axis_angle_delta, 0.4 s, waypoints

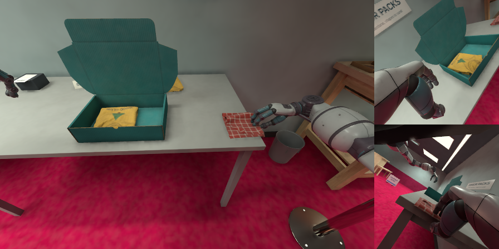R 755 -406 4, 3 67 -75, 3 74 67, 24, tips 22 36 153, 30 79 155, 6 80 155. L 709 574 238, 1 1 -100, -90 43 -1, 59, tips 21 -18 153, 30 -98 155, 6 -98 155. Base. Head -5 42. Camera 247 -7 492, 74 -7 -67, -9 -100 0

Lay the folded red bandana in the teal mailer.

right position: 0.0 0.1 0.3; rotation: -0.71 0.67 -0.20 0.1; gripper: 1.2; thumb: 0.0 0.6 0.0; index: 0.0 -0.6 0.0; middle: 0.0 -0.7 0.0
left position: 0.0 0.0 0.0; gripper: 6.0; thumb: 0.0 0.0 0.0; index: 0.0 -0.1 0.0; middle: 0.0 0.0 0.0
base: 0.0 0.0 0.0
head: -0.1 -0.1
